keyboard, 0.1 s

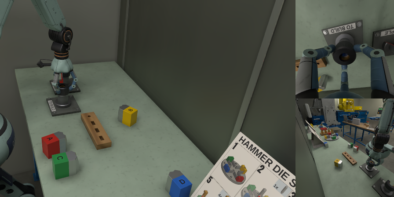R -322 628 1145, 0 100 -1, 26 1 96, 52, tips 0 -35 146, 30 17 146, -30 16 146. Base. Camera 728, 6 49 87, 99 -11 0

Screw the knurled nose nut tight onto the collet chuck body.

> e12 x15
